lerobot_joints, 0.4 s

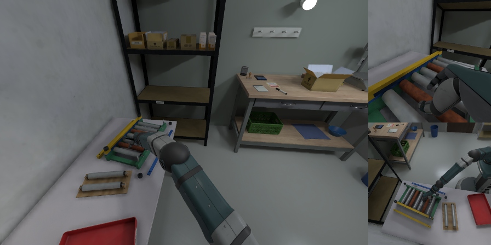R joints -31 63 59 7 51, 738 451 78, 8 59 -80, 99 -12 1, 19, tips 15 23 124, 15 71 125, 6 44 75. Torso joints 543. Base. Head -5 37. Camera 27 165 760, 80 -8 -60, -9 -100 0
{"j1.pos": -31.1, "j2.pos": 63.4, "j3.pos": 59.2, "j4.pos": 6.6, "j5.pos": 50.6, "grip.pos": 20, "thumb_x.pos": 14.9, "thumb_y.pos": 22.8, "thumb_z.pos": 124.2, "index_x.pos": 15.2, "index_y.pos": 70.9, "index_z.pos": 125.2, "middle_x.pos": 6.3, "middle_y.pos": 43.5, "middle_z.pos": 74.6, "t1.pos": 543.0, "forward.pos": 0.0, "left.pos": 0.0, "turn_left.pos": 0.0, "pan.pos": -5.4, "tilt.pos": 36.6}

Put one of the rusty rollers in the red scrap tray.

{"j1.pos": -31.1, "j2.pos": 64.1, "j3.pos": 58.9, "j4.pos": 6.0, "j5.pos": 50.6, "grip.pos": 20, "thumb_x.pos": 14.6, "thumb_y.pos": 23.0, "thumb_z.pos": 124.3, "index_x.pos": 15.0, "index_y.pos": 70.9, "index_z.pos": 125.0, "middle_x.pos": 6.3, "middle_y.pos": 43.5, "middle_z.pos": 74.7, "t1.pos": 542.9, "forward.pos": 0.0, "left.pos": 0.0, "turn_left.pos": 0.0, "pan.pos": -5.4, "tilt.pos": 36.6}
